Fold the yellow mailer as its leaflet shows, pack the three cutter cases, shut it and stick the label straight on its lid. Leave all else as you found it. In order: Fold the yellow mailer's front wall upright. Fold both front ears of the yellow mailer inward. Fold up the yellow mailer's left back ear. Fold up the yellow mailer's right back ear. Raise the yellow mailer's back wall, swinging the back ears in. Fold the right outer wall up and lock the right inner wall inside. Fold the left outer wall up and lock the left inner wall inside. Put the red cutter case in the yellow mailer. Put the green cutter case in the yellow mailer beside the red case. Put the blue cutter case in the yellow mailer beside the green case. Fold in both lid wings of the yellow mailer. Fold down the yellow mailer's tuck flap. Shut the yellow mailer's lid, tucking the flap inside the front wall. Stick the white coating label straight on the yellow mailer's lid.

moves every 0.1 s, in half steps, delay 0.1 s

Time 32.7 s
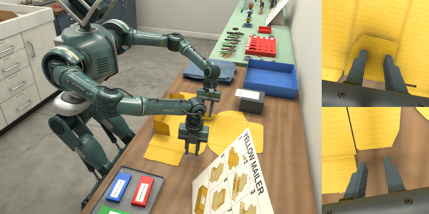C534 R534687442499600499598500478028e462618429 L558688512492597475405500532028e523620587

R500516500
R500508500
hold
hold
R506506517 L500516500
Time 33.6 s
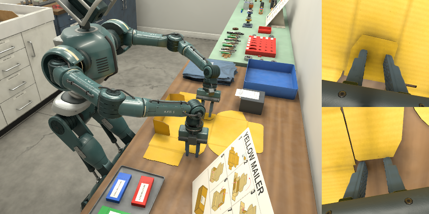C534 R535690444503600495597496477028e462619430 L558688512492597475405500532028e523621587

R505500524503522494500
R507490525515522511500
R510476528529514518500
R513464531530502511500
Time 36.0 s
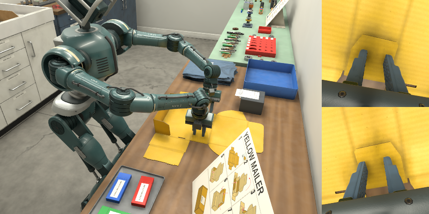C534 R546688475508597525595500468028e470624440 L559688512492597476405500532028e523621587

R496472478499500501500 L503494508501500501500
R489440452494500503500 L512460525503502500500
R482428437489502503500 L522440550
R475434445485500505540e483454477 L523442564501500499500e501464552
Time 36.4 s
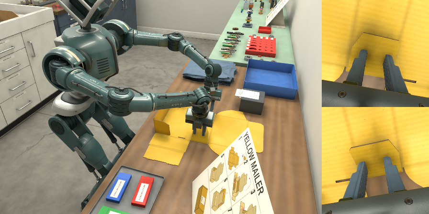C534 R545682470507597523595500468028e468620437 L560685515491597477405499533028e523619589

R470448489480500507540e491452489 L521446554513500495500
R461460540479500508540e502454504 L514442532524496492508
R454476580483500506540e511470515 L508458510522468496500
R451488599489500506537e514480521 L507482498514438499500
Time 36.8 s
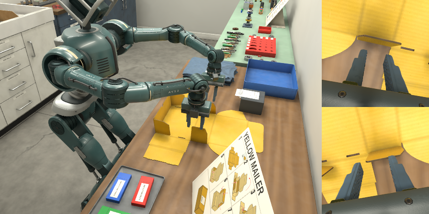C534 R538669468503599510595500468047e466610434 L564672526495599486405500532032e523610594

R448496604490500505500 L507496493509422502500
R448502601492500503500 L505498491504418504500
R461534578494500503500 L505500488504414504500
R477564549 L507502490506414503500e499492475
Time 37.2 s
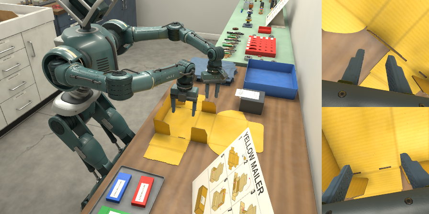C534 R527668490501600501595500468083e470607440 L565669525500600493402498479036e523607590

R488584522 L507502490506414503500e499488472
R496582507500500500500 L505502488504414504500
R500562500 L504504490504416504500
R501542499 L504510493504422504500
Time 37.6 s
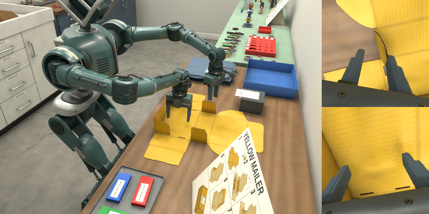C534 R524683496500600500595500468084e473614443 L567669522501600497435498424036e522606584

R501530499 L503524494504452501500
R500524500 L501540496
R499518501e503504506 L501550499500498500500
Re503504506 L503550500499500501464
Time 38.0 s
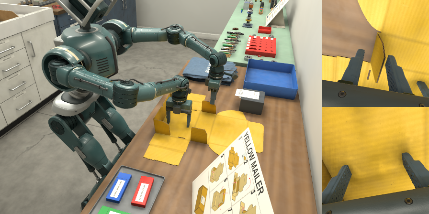C534 R524689496500600500595500468084e473618444 L567674521500600501467501406036e522609580

L503534500
L501516499
hold
hold
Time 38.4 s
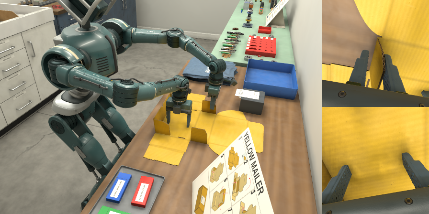C534 R524689496500600500595500468084e473617444 L567682521500600500467500405018e522612579

hold
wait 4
L501498499
hold
hold
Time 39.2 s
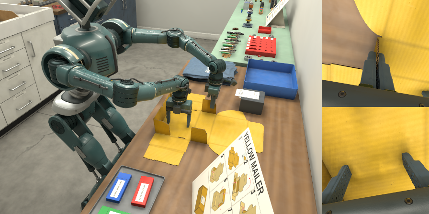C534 R524689496500600500595500468084e473617444 L567682521500600500467500405002e522612579

R499524501 L501496499500500500507
R499528501 L500496500499500499500
R499530501 L494490503495500490500
L488484508492500482500
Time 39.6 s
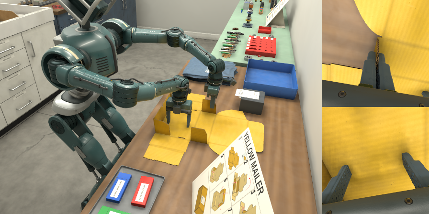C534 R524689496500600500595500468084e473617444 L567681521503600499467500405002e522612580

L479482511495500485507
L474482511498500493500
L472484510
L469488510500502503507
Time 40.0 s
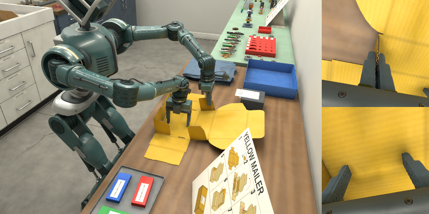C534 R524689497500600500595500469084e473617444 L563678523515599495468500405003e523607591

L466492510500502503500
L465496511
L464502510502502504500
L464506510503502503500e496486516
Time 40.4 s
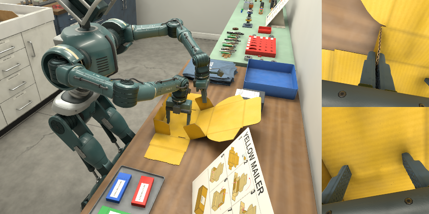C534 R524689497500600500595500469084e473617444 L557676525517598494468499405003e522605596

L462512512
L464516510502502504500
L465522511
L466526510
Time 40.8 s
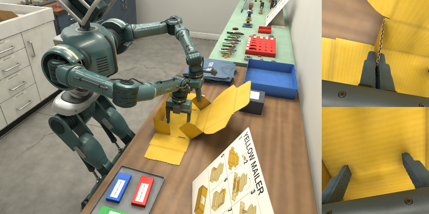C534 R524689497500600500595500469084e473617444 L551676527519598493468500405003e522602600

L466532510503502506500
L469536510502502504500
L472540510
L476540508
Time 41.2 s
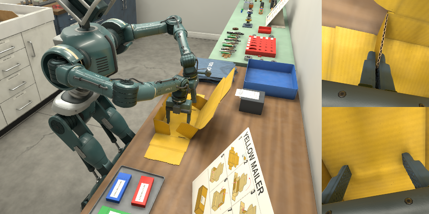C534 R524689497500600500595500469084e473618444 L546679529521598493468500405003e521603603

L485534505
L493526502502500504500
hold
hold
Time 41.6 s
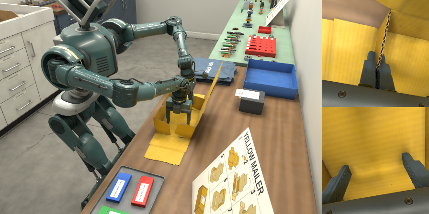C534 R524689497500600500595500469084e473618444 L543681530521598493468500405003e521604604

L500518500500502506490
hold
L499522501498500496500
R501524499501502501466 L496524502495500487500
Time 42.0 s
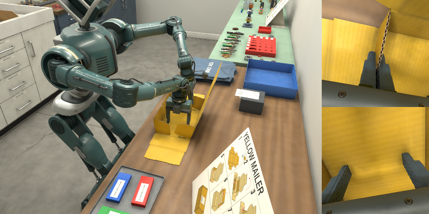C534 R524689497500600500595500469084e473618444 L543681530521598493468500405002e521604604

R501490499 L496526502495500485500
R500450500 L497526500495500485500
R501412501500500500500 L497524503495500485500e500506503
R499406499 L494524503495500487500
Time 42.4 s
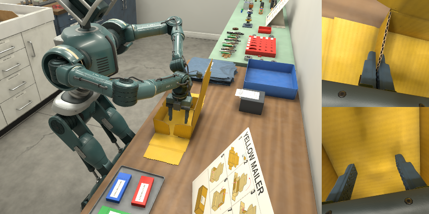C534 R524682497500600500595500468059e473616443 L542683530536593489468501405002e521604606

R492418479e486450482 L497520503497500494500
R482436457
R468464428
R460488404 L499516501502500504500
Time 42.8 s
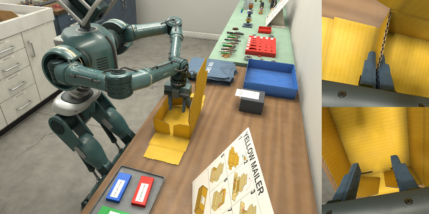C534 R521666490500600500595500469050e469605439 L542684530542590486468500405002e521605606

R457498393
R457500393500498500476e425498431
R463510393499496501500e427502441
R468524392499494501500e433512452
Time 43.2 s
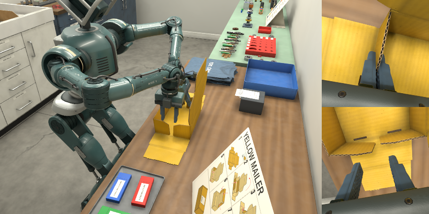C534 R511665467500600500595500470039e454605423 L542684530542590486468500405002e521605606

R474538392499492501500e433518458
R478544393499490501500e439518466
R483546397499490501500
R484548404497490500500
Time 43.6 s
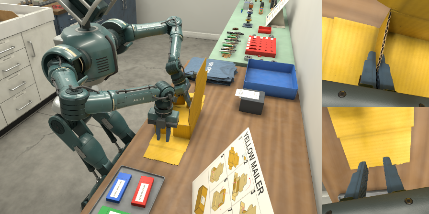C534 R505673444499600500597501476026e439608413 L542684530542590486469500405002e521605606

R488554433
R493558461
R498552482
R501544496
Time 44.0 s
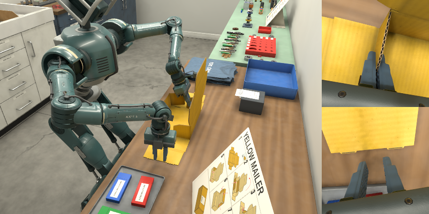C534 R502684431499600499598500479026e433613410 L542684530542590486469500405002e521605606

R501538501500498500500
R501528501
R500516500
hold
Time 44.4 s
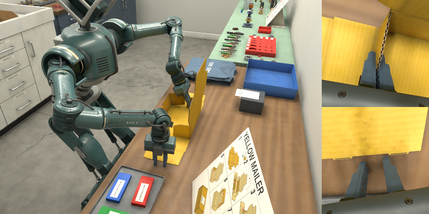C534 R503690431500600498598500480026e433616411 L542684530542590486468500405002e521605606

hold
R499510510499502501500 L499514501
R498510517
R497508527501502501500e510498504
R497508533501502499500e504494501
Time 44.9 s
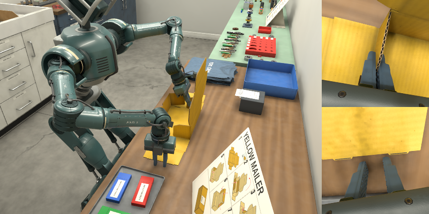C534 R503690431500600497598500479026e433616411 L542684530542590487469501405002e521605606

R498506528498502485500
R501502523497502473500
R500504524500512479500
R501504525505524494500
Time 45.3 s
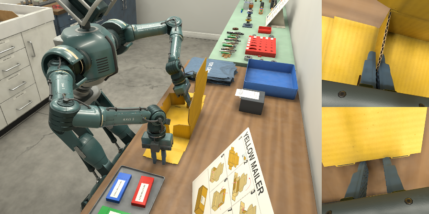C534 R502689433510599493597489477025e430615409 L542684530542590487469501405002e521605606

R504496522517524511500
R507482522528518520500
R511466524527506511500
R514464529527494497500
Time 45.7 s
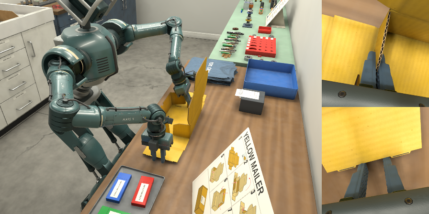C534 R501688436503600500592497461026e431615410 L542684531543589488471501404002e521605606

R519486542545488484500
R522512556565490476518
R527524568574496473500
R529518575568500476522e487546502
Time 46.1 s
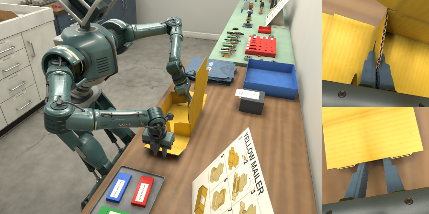C534 R503685441510595530594501466030e426618408 L543684532544589490474502404003e521605606

R526492570548514492500e500520503
R518470554530528514507
R515464540524546536500
R510460525525560547504
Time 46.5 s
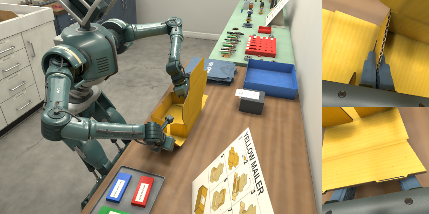C534 R508683452521578559590509457054e424623408 L542685530542590488471501404002e521605605

R510472525528566553500
R512480525529566554505e510488501
R517482526531566555500e514484502
R523480529529564554503
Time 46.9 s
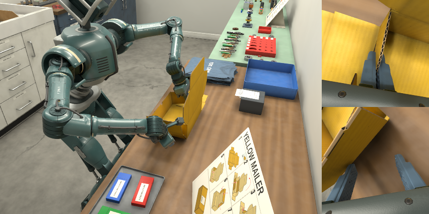C534 R510676457522573565551548429064e425621409 L542685531542590487469501405002e521605606

R525480531526558551500
R526478537522552547500
R526480546513540539500
R526488551503526530497
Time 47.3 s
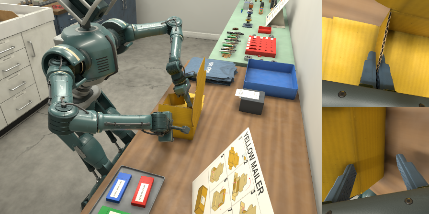C534 R515672464524569569495572430066e430618410 L542685530541590486469499405002e521605606

R524502554489514517500
R521514554481506509490e553472522
R513516536485502505500
hold
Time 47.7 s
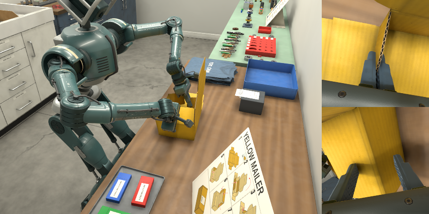C534 R520671475522575562475566429054e440613413 L542685531541590488470501405002e521605606

hold
R500506500
hold
hold
R520516496487492505500 L499510499500502500500
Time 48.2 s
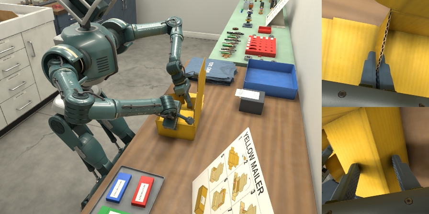C534 R520672477522577560475564427054e441612414 L542685531541590488470501405002e521605606

R535526494473484508496 L500510500500500500500
R528532496457490509500
R514538499441500508496e560444550 L500510497
R507548501434504504500e565438562
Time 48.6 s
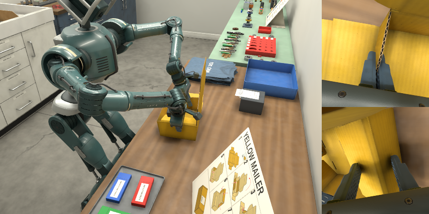C534 R525675476513590542476544413048e451609420 L542685531542590488471501404002e521605606

R507558498435504500497
R505572491447502495500
R504588487462500495490
R506506497501500501500 L504506498501500501500
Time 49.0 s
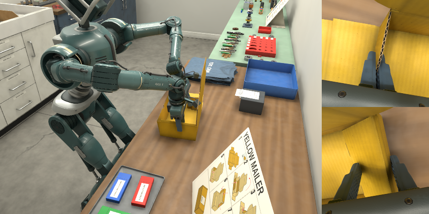C534 R526678476517599504474508404046e462596432 L542685531542590488471501404002e521605605

hold
hold
hold
hold
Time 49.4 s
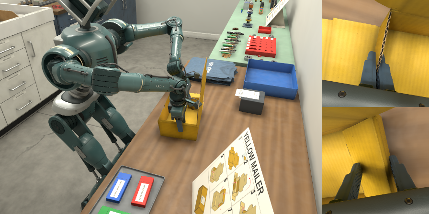C534 R527677476515598509473512404045e461597430 L543685531542590489472501404002e521605606

R496500502524496500510 L500504497501502501528
R493494502551494501505e457548447 L497498500
R493492496561494499500 L483468504
R493488496558494499500 L469436510
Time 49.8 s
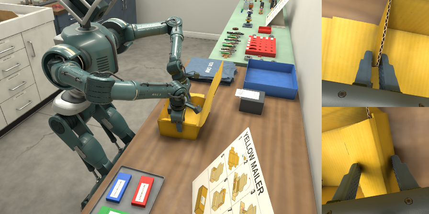C534 R526676477514593533476535410051e456602425 L542684531541590489471501404017e521604606

R494492495537496498500 L462422512
L466426510e487458520
L478456507e491470510
R500502500 L493486502
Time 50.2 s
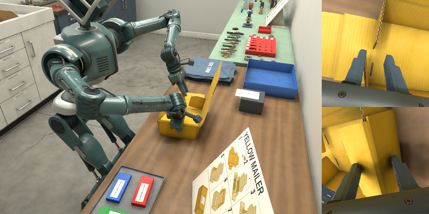C534 R525675476515584553478555419050e449611419 L534667533541590488471501404030e518595611

R500502500
hold
hold
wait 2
R497500500
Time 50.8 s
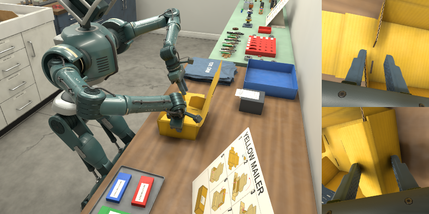C534 R525675476515584553478555419050e449611419 L534667533541590489471501404030e518595610

hold
hold
hold
L503490500503514503500
L506482500507530504540
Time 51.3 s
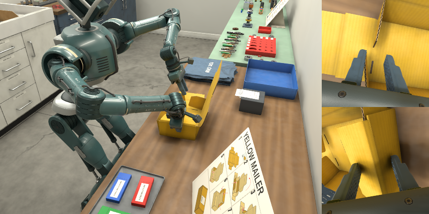C534 R525675476515584553478555419050e449611419 L534667533541591488469502405030e518594611

L506486497513550506540
L506496497519566509540
L508500497522574512540
L508502497522578512540e501498496
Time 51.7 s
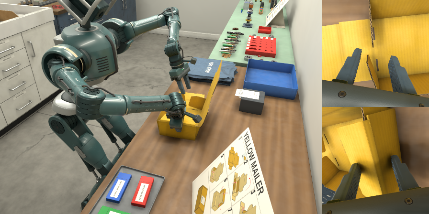C534 R524675476515584553478555419050e449611419 L536665533532594485439507421050e517594614

L507504498522578512540e504500490
L508504500522578512532
L508504500522578512500
L509504502520578510500
